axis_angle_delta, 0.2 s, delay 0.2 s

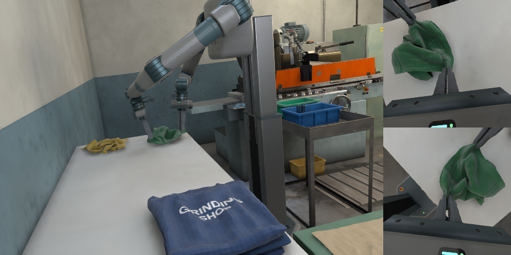R 314 -172 876, 16 14 -98, 65 -76 0, 7. L 503 -105 874, -22 3 -98, 12 99 0, 4. Base. Camera 612 1535 1287, -20 -95 -23, -97 23 -11

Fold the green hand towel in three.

right position: 2.9 2.4 6.4; rotation: -0.13 0.18 -0.97 4.0; gripper: 0.4
left position: 3.8 4.6 6.4; rotation: -0.02 -0.05 1.00 14.9; gripper: 0.2
base: 0.0 0.0 0.0
